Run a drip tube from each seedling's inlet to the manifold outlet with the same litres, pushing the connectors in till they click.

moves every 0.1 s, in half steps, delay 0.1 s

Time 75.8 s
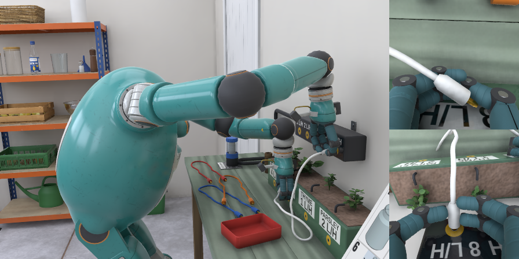C511 R584566482514599502492500600010t500484630i512511632m488513631e522520431 L568617529503600499492502600000t500494623i512505627m488505627e528567594

Rt500522483i500481487m500481487
Rt500522484i500481487m500480488
R502500500t500521485
hold
Rt500521484i500480487m500480488
hold
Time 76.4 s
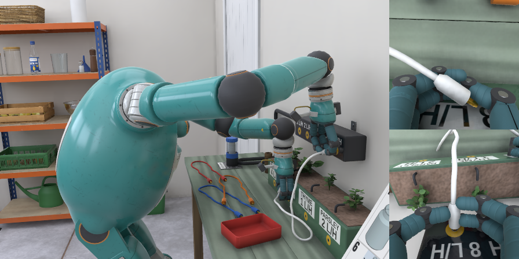C511 R584566482514599501492500600006t500488628i512510631m488511630e522520431 L568617529503600499492501600000t500494623i512505627m488505627e528567594

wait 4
R504500499
R508500501500500502500
R516500502499498508500
R525498503498496512500
R533496504498496512500
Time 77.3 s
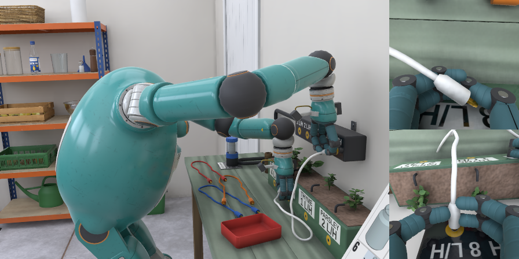C511 R584566482511599501491500600006t500488628i512510631m488511630e524520432 L568617529503600499492501600000t500494623i512505627m488505627e528567594

R537496503499496510500t500522483i500479485m500479487
R539498503501498506500
R539498505500500502500
R533502504
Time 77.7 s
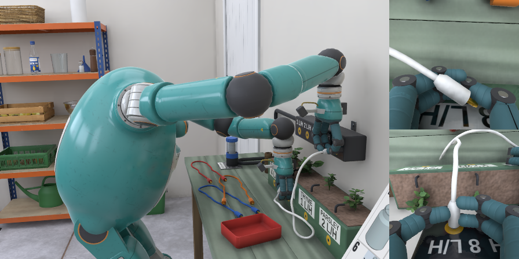C511 R585565482502600500488500599006t500488629i512510632m488511630e528521437 L568617529503600499491501600000t500494623i512505627m488505627e528566593

hold
R527504504
R519504504
R512504502
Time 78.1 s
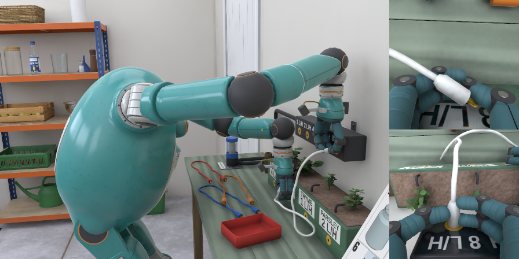C511 R585565482501600500488501599006t500487629i512510632m488511630e529521437 L568617529503600499491501600000t500494623i512505627m488505627e528566593

R508506503
hold
R513506504
hold
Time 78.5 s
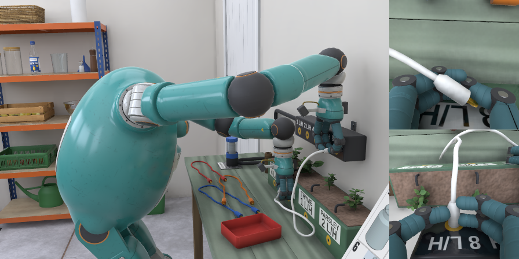C511 R585565482502600500488500599006t500487629i512510632m488511630e528521436 L568617529503600499492501600000t500494623i512505627m488505627e528567594

hold
hold
hold
hold
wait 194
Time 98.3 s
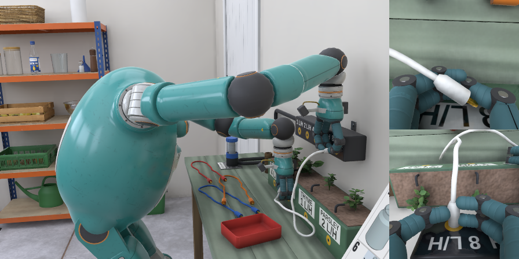C511 R585565482502600500488500599006t500487629i512510632m488511630e528521437 L568617529503600499491501600000t500494623i512505627m488505627e528567594

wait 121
R510504503 L504504501
R508504501 L500504502
R504504499 L492506501
R502502500 L484506500500502502500
R500502500 L479506497500512502500
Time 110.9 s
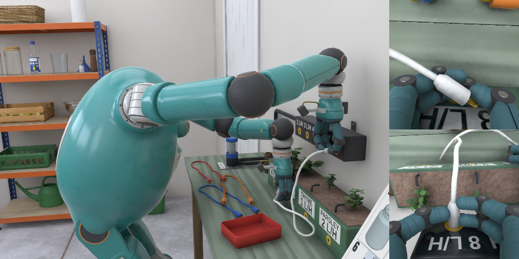C511 R585565482502600500488500599006t500487629i512510632m488511630e528520436 L566618529502600499491501600000t500494623i512505627m488505627e528567594

R498502498t500522483i500479485 L481508496500526502500
R496502499t500516489i500486490m500486491 L482512498500544502500
R494502499t500503498i500499496m500499497 L482514500502556502500
Rt500492502i500509499m500508500 L484514500500552502500
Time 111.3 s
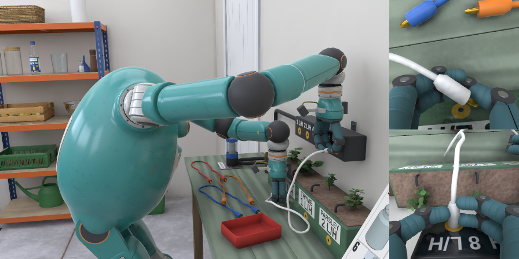C511 R585565482502600500488500599006t500487629i512510632m488511631e528520436 L562620529501600499516501599000t500494623i512505627m488505627e527568596

Rt500490502i500511499m500509500 L488514498500540502500
Rt500490502i500510500m500509500 L490514499500522502500
R498498500t500496500i500505500m500504500 L494508499t500489490i500512491m500512491
R498490500i500501500 L498504500t500498497i500502496m500502496
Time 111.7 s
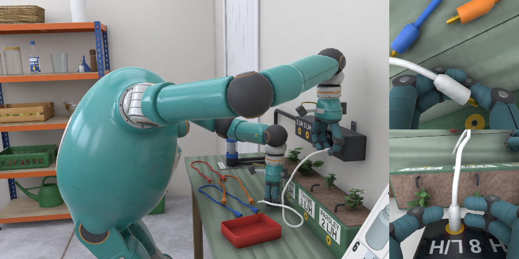C511 R584565482502600500488500599025t500478630i512520630m488520630e527520435 L560623529499600500540500592000t500494623i512505627m488505627e527568596

R494476499 Lt500518504i500484502m500484502
R484458498t500501500 Lt500529507i500471503m500471503
R473448498 Lt500532507m500473504
R465456497499498494500 Lt500528509i500476506m500476506
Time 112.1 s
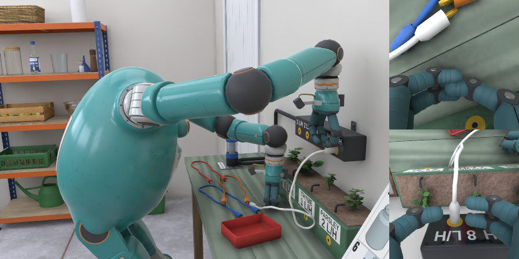C511 R581558482502600500489500599025t500478630i512520630m488521630e526518435 L560623529499600500539500592000t500505624i512494626m488494626e527569596

R459470493498494488500 Lt500516503i500485502m500485502
R451478492495486474500 Li500492501m500492501
R438482492491478461500
R424480488488470453500
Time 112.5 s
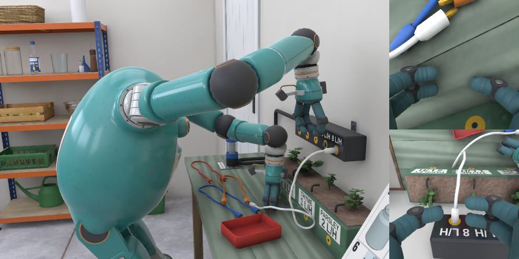C511 R572552480517598497481506598025t500479630i512520630m488521630e518514429 L560623529499600500539500592038t500529630i512473630m488473630e527569596

R418480487484468456500 Lt500500499
R430486489486476470500
R453492494492486485500
R477496497497494494500
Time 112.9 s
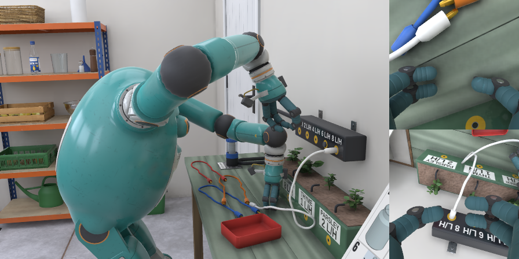C511 R557548478545589493467524591025t500479630i512520630m488521630e496507419 L559623529499600500539500592040t500529629i512472630m488472631e527569596

hold
hold
hold
L500486500t500494500i500505500m500505500
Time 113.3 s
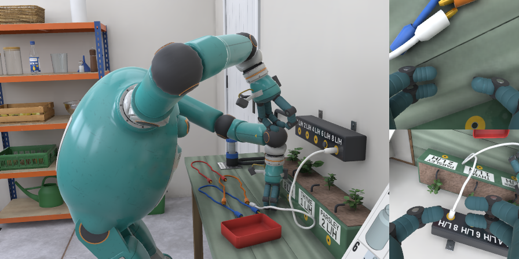C511 R555547478546588493466525591025t500479630i512520630m488521630e492506418 L560623529499600500539500592040t500529629i512472630m488472631e527569596

L500466502
L497438508i500505500m500505500
L492418515i500505500m500505500
L484406528t500499500m500503500e525450537
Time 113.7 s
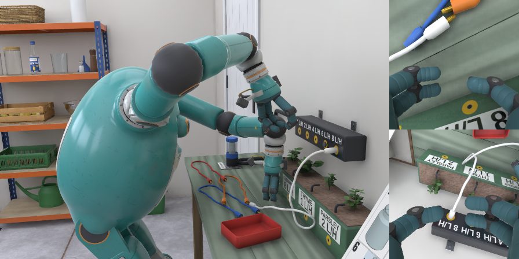C511 R555547478546588493466524591025t500479630i512520630m488521630e492506418 L559613530499600500539501592030t500524629i512477630m488477630e529566597

L475406540502502500500t500498500e531428554
L468412547t500500499m500502499e529416563
R500502502500498500500 L466424547t500494497i500506498m500507498e522416562
R498504512504494503500 L475444538t500499500i500501500m500502500e513430549
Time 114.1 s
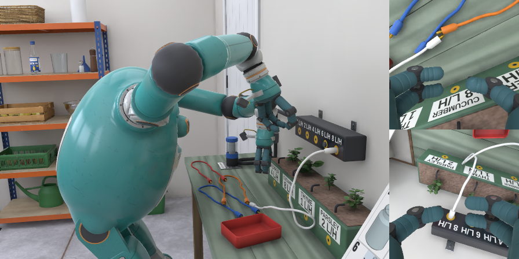C511 R555547478546588494466524591025t500479630i512520630m488521630e492506418 L554594538500600500540500592025t500522629i512480630m488480630e535552608

R496508529513490508500 L483466524t500494498i500505498m500504498e506450533
R496512557526482513500 L483484508493502507500t500502502i500497501m500497501e501478524
R491516584539474517500 L478494501485504512500e496510527
R488506607553468521500 L461490497471504522500t500503502e489534542
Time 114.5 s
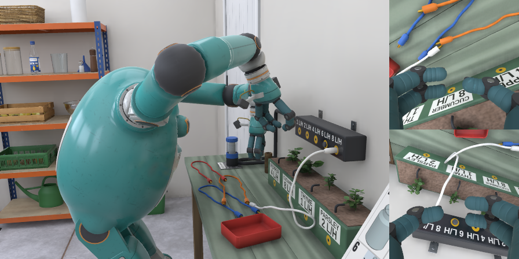C511 R554550487539591511455509589025t500479630i512520630m488521630e493506418 L549587542497600497540504591019t500519628i512483629m488483629e537541616

R488490619565468522500 L439482496456504532500m500498501
R493466616575474516500 L423464496445500540500
R502444605578484512500 L412442494438496547500
R515424583580494507500 L414420493436490549500
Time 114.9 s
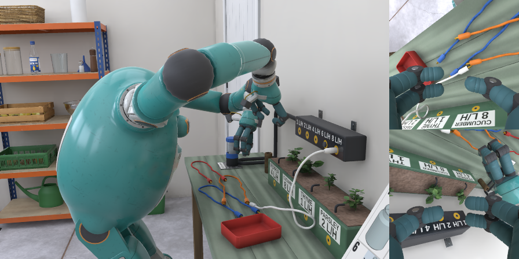C511 R552545513520577560439462570025t500479630i512520630m488521630e496508419 L534581540473589463535545582024t500521630i512480630m488480631e532552628

R530408561581502503500 L425406494436484549500
R547398532579512500500 L445398493442478546500
R558398510573520500500 L461396495446472546500
R563410488563526500500 L483404496455470542500e454556520
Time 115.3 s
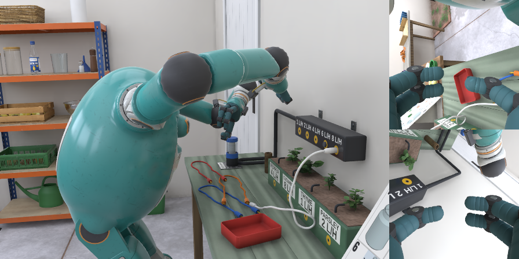C511 R559524525522532592442428539025t500479630i512520630m488521630e496510418 L519559537456550425503584554024t500521630i512480630m488480631e522567641

R563424473553528501500 L502418498465470537500e463546511
R562434465547530502500 L512428496468470535500
R561444460541530503500e495516495 L520438497472470532500e475514526
R558454454535532503500 L528448498478470529500e487466556
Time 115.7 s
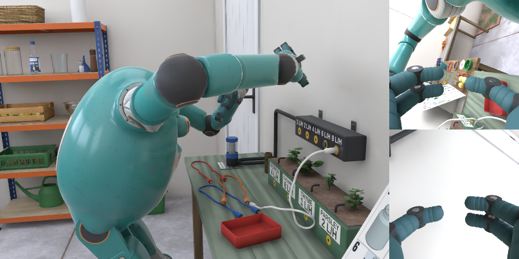C511 R573507519542497591449416521025t500479630i512520630m488521630e494511417 L520541536467516407469591527024t500521630i512480630m488480631e514577645

R558460450531534506500 L534454499480470529500e494422579
R560468448529534508500 L540458501482468529500e496400579
R559482444526538513500 L553466503484464530500e495392567
R560494435522542517500e545668508 L563476504486462532500e495390553
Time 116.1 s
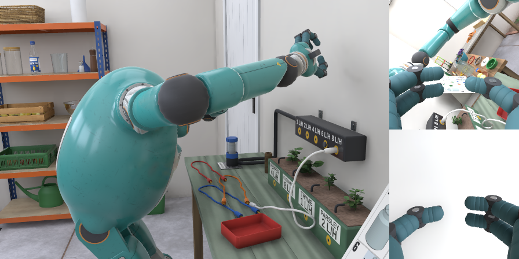C511 R586499509563481575457410513025t500479630i512520630m488521630e494519415 L528531536489498401446584504024t500521630i512480630m488480631e512562659

R559504432519544524500e544630524 L571482505488458534500
R554528434511550535500e538578527 L588496508493450541500
R541562442500552548500 L607518512497442551500e512382500
R512584456485546556500 L613548513505440556500e521406479
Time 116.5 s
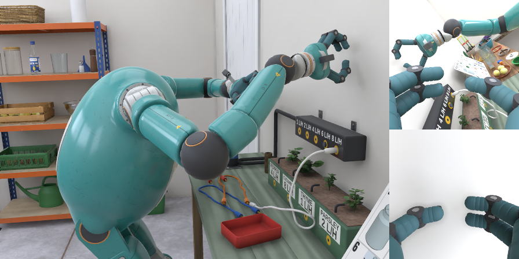C511 R599504494588492547483402514025t500479630i512520630m488521630e503547418 L547528538525493403428565476024t500521630i512480630m488480631e512537667

R480602472472536562500 L606578506516442558500e533428461
R445604483460524566500 L584598495528448559500e546432437
R421604484454514567500 L558616482536456560500e556448420
R404594479452506563500 L522624467544470559500e558452403
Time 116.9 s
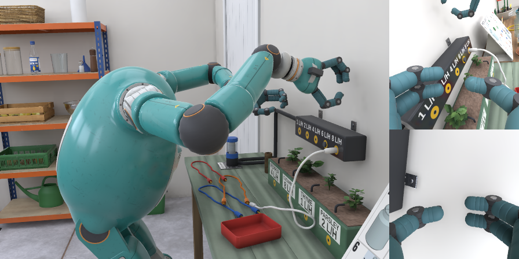C511 R592526487589541521532412534025t500479630i512520630m488521630e503534417 L569546540559523423421538451024t500521630i512480630m488480631e519520659

R394576474453500559500 L490620455550482558500
R393562472459496554500 L455608448556492555500
R402550473464492549500 L428600445560500553500
R422532476475492538500 L413580451558508545500
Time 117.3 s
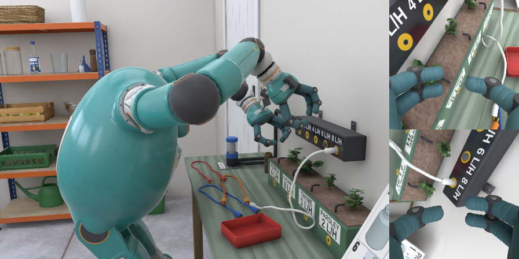C511 R570543481564577501562447558025t500479630i512520630m488521630e499519417 L564572531548571449415523452024t500521630i512480630m488480631e530508636

R449518483483496524500 L410558462553512537500
R473508492492498513500 L424534476540512529500
L448520487527510519500
L473516494515506510500
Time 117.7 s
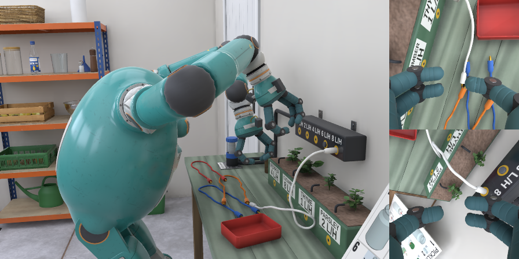C511 R559547478551586493568465564025t500479630i512520630m488521630e497516417 L547584525525593475407516466024t500521630i512480630m488480631e532500609

R502500502500500500500 L492522497507502507500
L500538498510500513500
L502558498517500520500e511544464
L501570496522500525500e510552452
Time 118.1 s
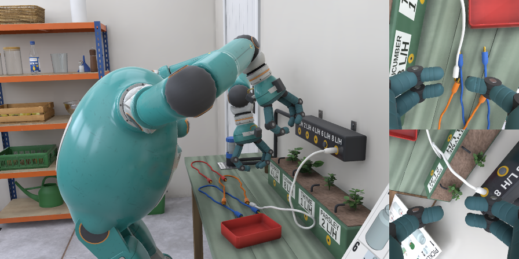C511 R559547478551586493568465564025t500479630i512520630m488521630e497516417 L545591524517597484406511469024t500521630i512480630m488480631e533504604

L503574496526500527500
L502574498519500520500
L500572498510500511500
L500558500504500503500
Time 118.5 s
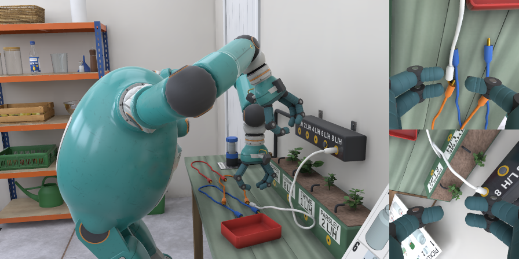C511 R560547478551586493568465564025t500479630i512520630m488521630e498516417 L545607524500600499405500470024t500521630i512480630m488480631e535517593

L498540500
L498520500
L500506500
hold
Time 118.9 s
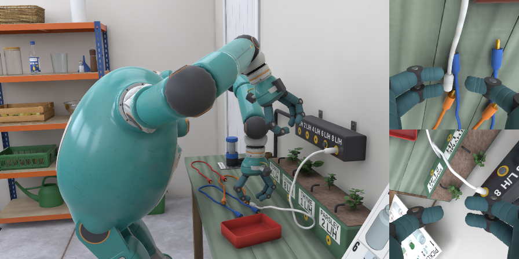C511 R560547478551586493568465564025t500479630i512520630m488521630e497516417 L545614524499600500405500470024t500521630i512480630m488480631e535524591

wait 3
R498500500 L502500500
hold
hold
L501506506494502501500
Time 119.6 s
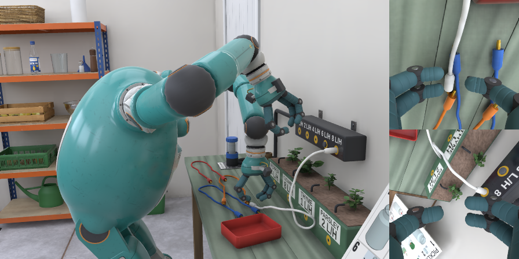C511 R559547478551586493568465564025t500479630i512520630m488521630e497515417 L545614524500600500405500470024t500521630i512480630m488480631e535524591

L502512512486504500500
L504520518478508499500
L503526520474510499500e508516561
L500528516482506498500
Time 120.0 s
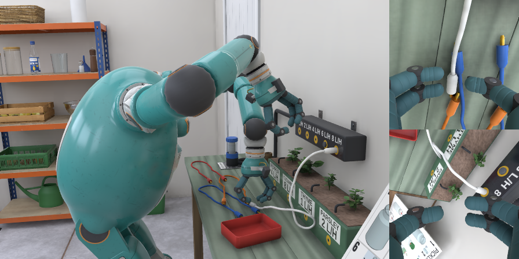C511 R559547478551586493568465564025t500479630i512520630m488521630e497515417 L546618527500599488403497474024t500521630i512480630m488480631e537525598

L499526508t500495500i500504500m500504500
L498520502t500494500i500505500m500505500
L500512500m500505500
Lt500497500i500505500m500505500
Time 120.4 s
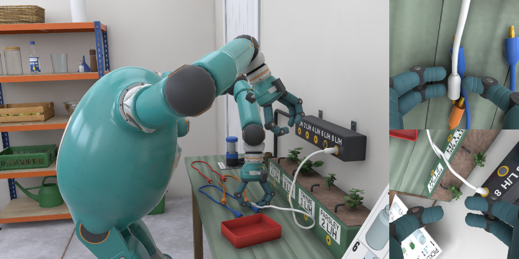C511 R559547478551586493568465564025t500479630i512520630m488521630e497515417 L545622528500599483403496476016t500517629i512483630m488484631e537528603

Lt500498500i500505500m500505500
Li500505500m500505500
Lt500502500i500505500m500500499
Lt500501500i500501500m500501499
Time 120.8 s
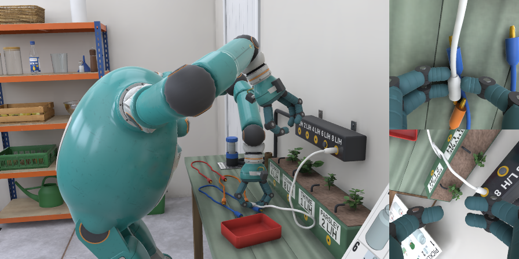C511 R559547478551586493568465564025t500479630i512520630m488521630e497516417 L545623528500599483403496476010t500515629i512488631m488488631e537529603

Lt500495498i500504498m500506497
Lt500489495i500508495m500510495
Lt500485492i500511493m500513493
Li500511493
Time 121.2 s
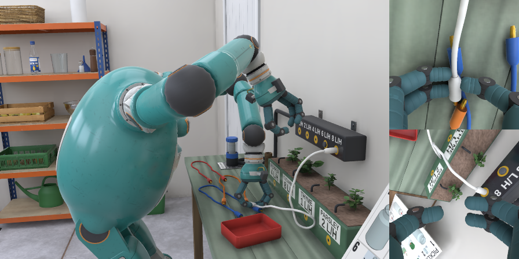C511 R559547478551586493568465564025t500479630i512520630m488521630e497516417 L545623528500599483403496476008t500514628i512490630m488489630e537529603

hold
Li500511494
L500500500m500513494
L500490500
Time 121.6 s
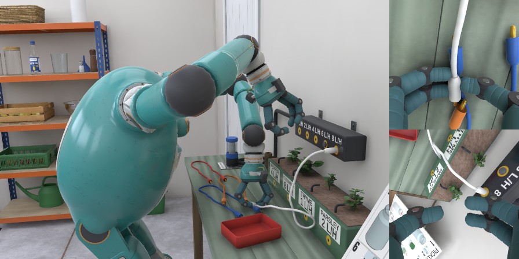C511 R559547478551586493568465564025t500479630i512520630m488521630e497516417 L545623528500599483403496476007t500513628i512490630m488489630e537529603

L502476502
L504454501500504500500
L506440499500512498500
L504450499503534494500
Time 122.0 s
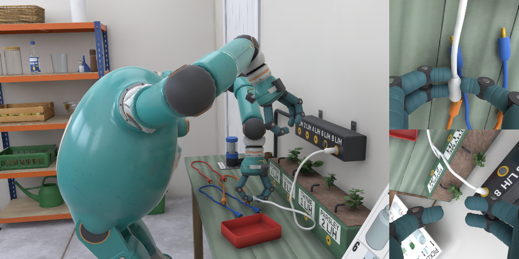C511 R559547478551586493568465564025t500479630i512520630m488521630e497516417 L546616528500599483402496478007t500513628i512490630m488489631e537526604

L504468499504558487500e499478492
L506480497506568487500e498484488
L506484499506570487500e498490488
L508486499506570487500e499494490
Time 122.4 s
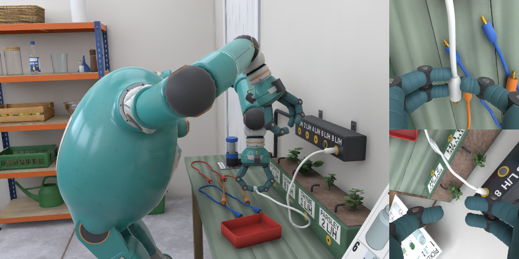C511 R559547478551586493568465564025t500479630i512520630m488521630e497516417 L547609528501599487402504520007t500513628i512490630m488489631e537521604

L510490499507570489500e498496488
L512492498509568491500
L512492498509570491500
L512500498507570491500
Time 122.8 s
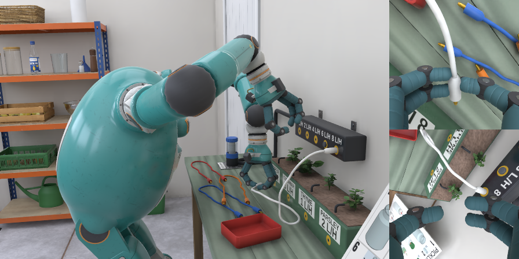C511 R559547478551586493568465564025t500479630i512520630m488521630e497515417 L549606528503600493426507567007t500513628i512490630m488490631e537520601

L514504500507570491500
L514510500509570493500e498504484
L514514500509568495500
L516522500508558497500
